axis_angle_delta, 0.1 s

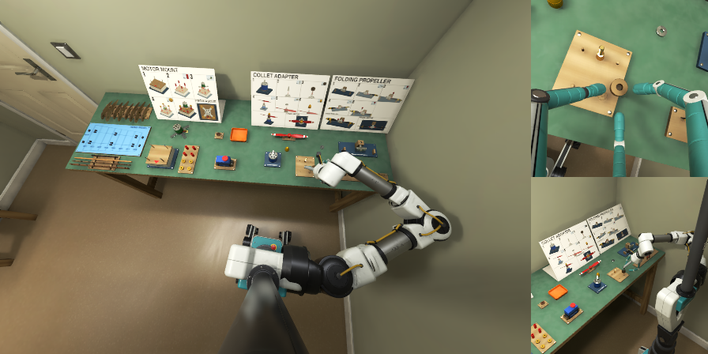R 522 -196 65, 49 0 -87, -6 -100 -4, 42, tips 0 -28 199, 24 14 200, -24 14 199. Base. Camera 95 1 943, 35 7 -93, 17 -98 -1

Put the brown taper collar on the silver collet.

position: 0.2 0.0 -0.2; rotation: 0.07 1.00 0.00 2.4; gripper: 4.2; thumb: 0.0 0.0 0.0; index: 0.0 0.0 0.0; middle: 0.0 0.0 0.0
base: 0.0 0.0 0.0
